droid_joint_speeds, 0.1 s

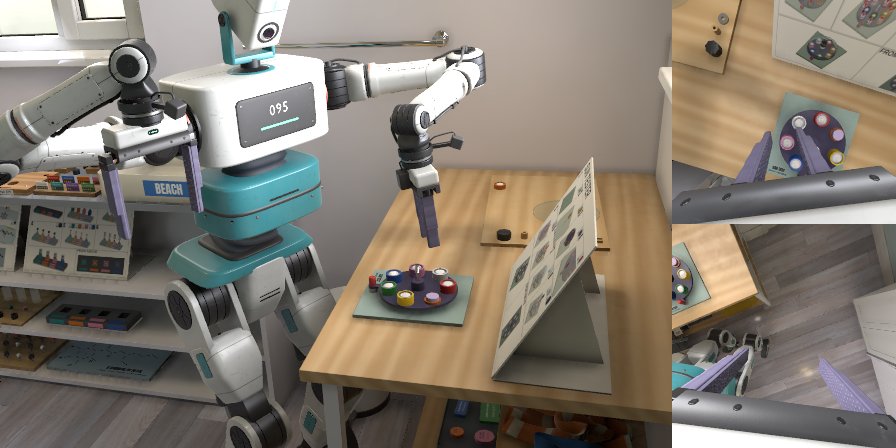R joints 170 83 -131 128 -58 115 -132, 262 -359 304, 0 0 -100, 0 -100 0, 128. L joints 97 43 -100 122 -94 88 -46, 391 178 110, 8 11 -99, 82 -57 0, 44. Torso joints 333. Base. Camera 1287 -889 748, -68 61 -40, 69 72 -7

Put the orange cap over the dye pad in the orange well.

[0.00, -0.01, 0.00, 0.00, 0.00, 0.00, 0.00, 0.00, 0.06, 0.91, -0.08, 0.41, -0.08, -0.04, -0.47, 0.66, 0.000, 0.000, 0.000, 0.00]
